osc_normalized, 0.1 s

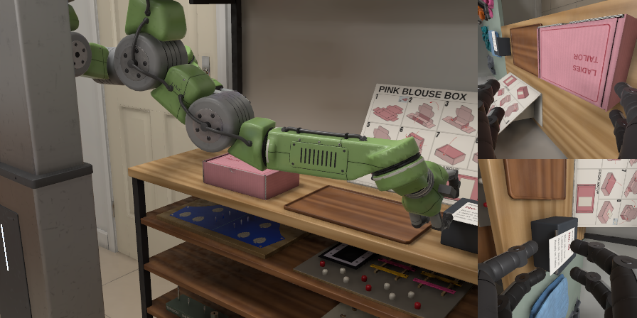R 400 -578 904, 86 2 -51, 51 3 86, 36, tips 18 -29 146, 18 23 146, -18 23 146, -18 -23 146. L 559 109 948, 1 -77 -64, -1 64 -77, 126, tips 19 73 147, 18 -74 146, -18 -74 146, -18 74 146. Base. Camera -553 -923 1266, 72 64 -28, 67 -75 -1

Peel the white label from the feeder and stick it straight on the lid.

[0.059, -0.057, -0.057, 0.007, 0.004, 0.003, 0.68, 0.000, 0.046, -0.008, 0.000, -0.060, -0.014, 0.000, -0.060, -0.016, 0.000, 0.062, -0.014, 0.000, 0.000, 0.000, 0.000, 0.000, 0.000, -1.00, 0.000, 0.000, 0.000, 0.000, 0.000, 0.000, 0.000, 0.000, 0.000, 0.000, 0.000, 0.000, 0.000, 0.000, 0.000]
